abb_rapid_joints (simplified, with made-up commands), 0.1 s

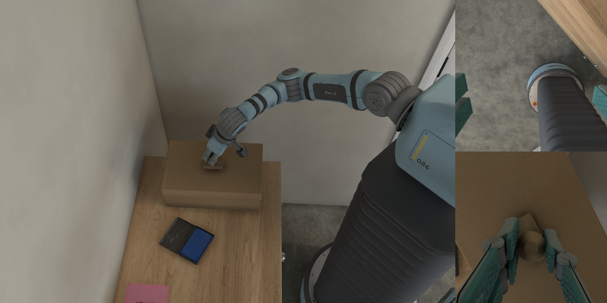R joints 7 62 97 43 -96 76, 345 -543 182, 10 -33 -94, -96 -30 1, 25. L joints 70 0 46 0 -115 0, 552 212 273, 0 0 -100, 0 -100 0, 120. Torso joints 485. Camera 810 97 1307, -37 -45 -82, -75 66 -2
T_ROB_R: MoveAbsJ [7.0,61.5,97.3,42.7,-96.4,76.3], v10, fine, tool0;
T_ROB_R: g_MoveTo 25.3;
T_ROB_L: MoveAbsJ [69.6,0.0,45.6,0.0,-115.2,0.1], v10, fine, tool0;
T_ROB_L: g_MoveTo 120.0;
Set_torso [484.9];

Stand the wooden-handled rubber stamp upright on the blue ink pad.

T_ROB_R: MoveAbsJ [9.2,62.5,98.8,44.1,-99.0,75.4], v100, fine, tool0;
T_ROB_R: g_MoveTo 0.2;
